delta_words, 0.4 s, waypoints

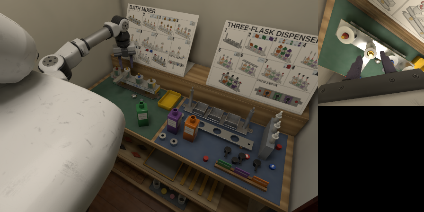R -184 528 868, 0 100 1, 97 0 24, 45. Camera 676, -1 69 72, 100 1 0

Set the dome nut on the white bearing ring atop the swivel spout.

R right 18 up 11 near 66 tipaway 9 cw 9 tipleft 1 open 4
